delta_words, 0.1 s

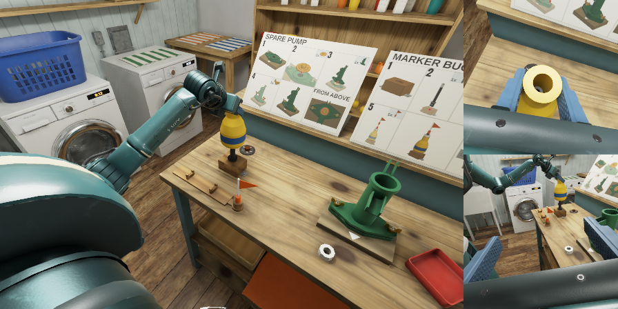R 369 285 -35, -63 7 77, 76 -16 63, 110. L 7 342 634, 40 65 65, 85 0 -52, 41. Base. Head 36 40. Camera 600, 0 64 77, 100 0 0

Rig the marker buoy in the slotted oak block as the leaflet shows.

R right 0 L down 40 tipaway 0 close 10 B500500500
